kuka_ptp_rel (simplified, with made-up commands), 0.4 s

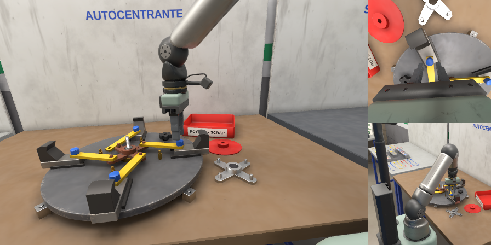R joints -12 42 33 96 -27 51 -16, 491 311 101, 0 0 -100, -94 33 0, 34. Torso joints 554. Camera -4 332 287, 95 -8 -30, -9 -99 -5

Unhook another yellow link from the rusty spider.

PTP_REL {A1 -1.06, A2 2.43, A3 -1.52, A4 0.45, A5 -1.41, A6 -2.88, A7 1.04}
